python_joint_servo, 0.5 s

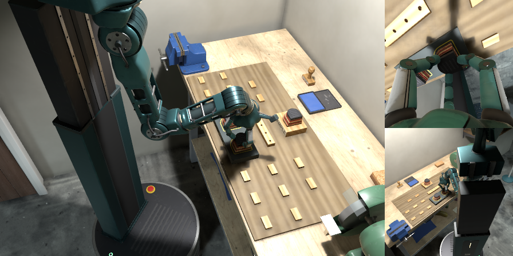R joints -20 3 122 30 -95 141, 374 165 934, 0 0 -100, -34 -94 0, 41, tips 0 -29 152, 24 14 151, -26 15 152. Torso joints 750. Base. Camera 550 -613 1870, -28 60 -75, 91 41 -1
arm.servo_j([-0.348, 0.050, 2.122, 0.521, -1.665, 2.454])
arm.gripper.move(0.041)
arm.move_thumb(0.000, -0.029, 0.152)
arm.move_index(0.024, 0.014, 0.151)
arm.move_middle(-0.026, 0.015, 0.152)
torso.move(0.750)
base.move(0.000, 0.000, 0.000)

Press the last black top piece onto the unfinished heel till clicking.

arm.servo_j([-0.349, 0.038, 2.068, 0.519, -1.610, 2.421])
arm.gripper.move(0.026)
arm.move_thumb(0.000, -0.004, 0.139)
arm.move_index(-0.005, -0.003, 0.134)
arm.move_middle(0.006, -0.003, 0.133)
